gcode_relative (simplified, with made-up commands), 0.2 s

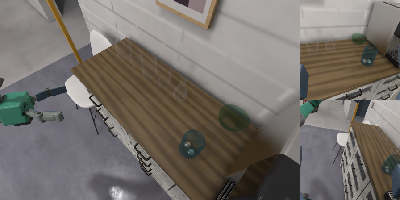R 321 -161 353, 5 98 -21, 100 -4 6, 116. L 380 431 342, 94 -27 -19, -20 -91 35, 116. Base. Camera 443 107 698, 30 46 -84, 82 -57 -1

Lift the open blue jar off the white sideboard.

T1 G91 G1 X1.1 Y1.0 Z-0.1
T2 G91 G1 X1.1 Y1.0 Z-0.7
M100 (base) 44.0 4.2 0.0
